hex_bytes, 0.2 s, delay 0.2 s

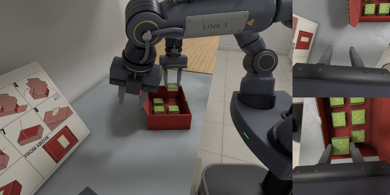R 104 369 706, 0 99 -17, -100 0 1, 42. L -45 265 412, -18 94 30, 98 21 -5, 42. Base. Camera 468, -1 53 85, 100 2 0

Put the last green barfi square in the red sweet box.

7CB7FF948800800800A318008008008008008009E0800800800
